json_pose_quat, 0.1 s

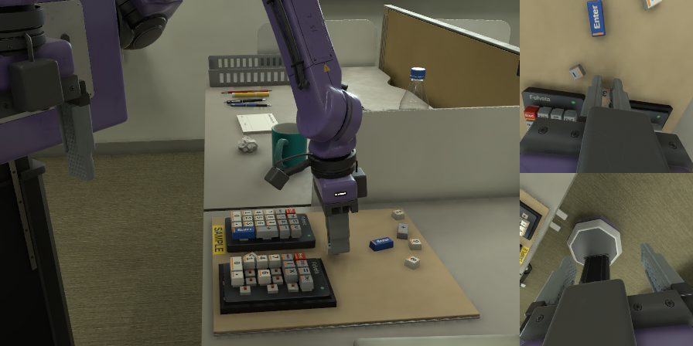R 387 -175 270, 0 0 -100, 0 -100 0, 94. L 494 242 39, 9 8 -99, 63 -78 0, 16. Base. Camera 794 -404 466, -52 75 -40, 82 57 -1
{"right": {"position": [0.387, -0.175, 0.270], "rotation": [0.001, -1.000, -0.001, 0.000], "gripper": 0.094}, "left": {"position": [0.494, 0.242, 0.039], "rotation": [0.021, -0.941, -0.332, -0.058], "gripper": 0.016}, "base": [0.000, 0.000, 0.000]}

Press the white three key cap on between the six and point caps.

{"right": {"position": [0.386, -0.175, 0.270]}, "left": {"position": [0.492, 0.238, 0.068], "rotation": [0.019, -0.954, -0.294, -0.058], "gripper": 0.014}}
